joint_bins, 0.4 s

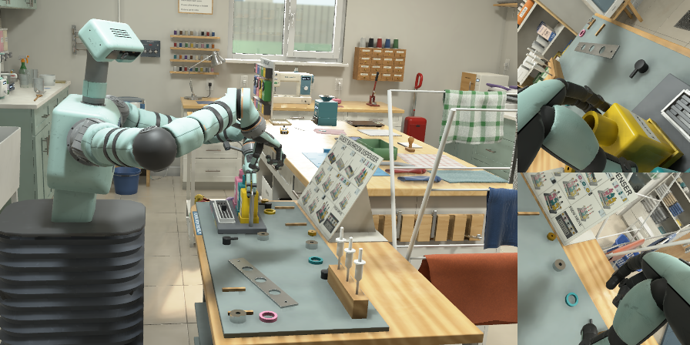R joints 71 85 -41 115 109 -84 55, 494 -267 269, 0 0 -100, 94 34 0, 30, tips 13 10 93, 13 68 93, 5 36 62. L joints 70 41 -49 90 118 -84 -11, 502 39 130, 2 0 -100, 2 100 0, 60, tips 13 -3 105, 20 -76 106, 5 -75 105. Torso joints 248. Base. Camera 198 -1735 631, 18 95 -24, 98 -17 5

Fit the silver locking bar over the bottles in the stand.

76 147 131 139 93 181 104 104 128 128 128 128 128 128 128 128 128 142 137 131 132 142 120 143 193 128 128 128 128 128 128 128 128 128 128 128 128 128
